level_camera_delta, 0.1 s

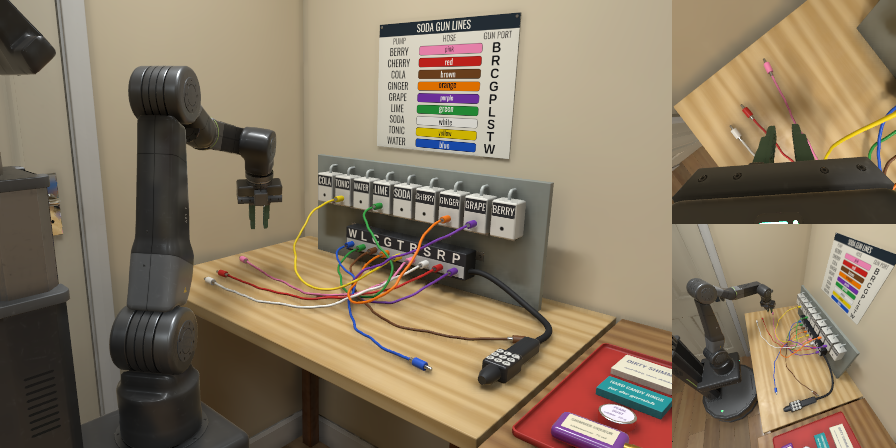R -199 349 1408, -7 95 30, 97 0 24, 22. Base. Camera 501, 0 24 97, 100 -1 0

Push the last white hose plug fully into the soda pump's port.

R466531482500481500500 B500500500
